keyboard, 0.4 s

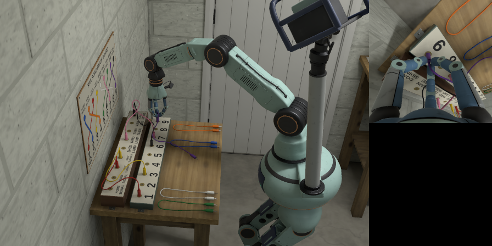R -105 1165 1732, 4 99 -11, 25 -12 -96, 7, tips 0 -16 145, 8 4 146, -8 5 146. Base. Camera 1239, 1 57 82, 100 -2 0

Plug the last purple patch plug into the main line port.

> r1 s1 z16 thumb 0 -11 1 index 3 1 1 middle -3 2 1
